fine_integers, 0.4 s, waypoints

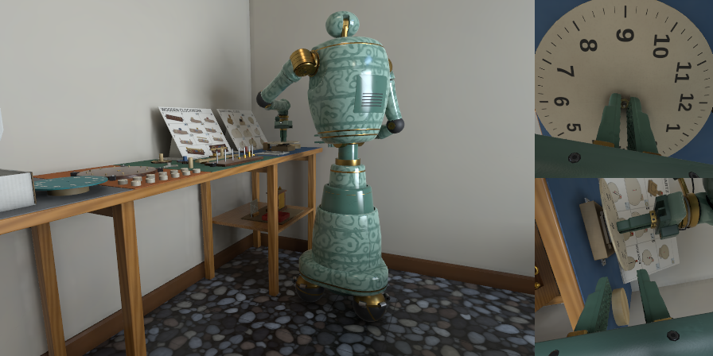R 394 -69 875, 68 74 -6, 5 4 100, 30. L 507 102 869, -1 0 -100, 92 40 -1, 9. Base. Camera -1364 1101 983, 89 -42 -17, -43 -90 -2
39432,-6935,87474,7278,18451,17484,3042,50702,10212,86911,-17166,-26273,81,908,0,0,0

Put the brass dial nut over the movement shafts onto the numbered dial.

39472,-6921,87505,7266,18384,17537,3042,50720,10196,86460,-23073,-21251,89,0,17,-52,-7
